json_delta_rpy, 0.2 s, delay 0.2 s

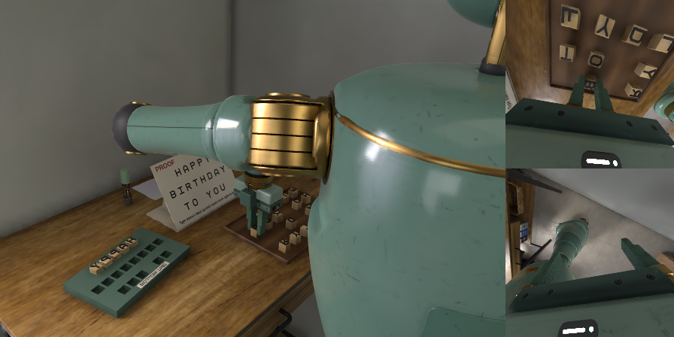R 272 -309 317, 0 0 -100, 0 -100 0, 110. L 368 291 29, 0 0 -100, -60 -80 0, 19. Base. Camera -517 249 643, 89 6 -46, 8 -100 3

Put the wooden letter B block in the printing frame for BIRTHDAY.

{"left": {"position": {"x": -4.7, "y": 11.1, "z": 18.1}, "rotation": {"roll": 0.0, "pitch": 0.1, "yaw": 0.5}, "grip": 0.00}}
